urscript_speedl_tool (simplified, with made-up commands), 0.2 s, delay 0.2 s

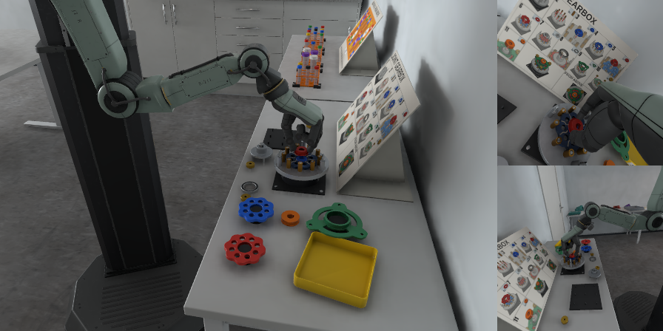R 134 501 866, 0 100 0, 98 0 -20, 13, tips 20 33 148, 21 77 150, 8 53 80, -14 50 71. Base. Camera 603, -1 54 84, 100 2 0

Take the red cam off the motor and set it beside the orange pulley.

speedl(in_tool([-0.001, -0.002, -0.001, 0.00, 0.00, 0.00]), a=5)
rq_move(255)
set_thumb([0.000, 0.000, 0.000])
set_index([0.000, 0.000, 0.000])
set_middle([0.000, 0.000, 0.000])
set_ring([0.000, 0.000, 0.000])
set_base([0.000, 0.000, 0.00])
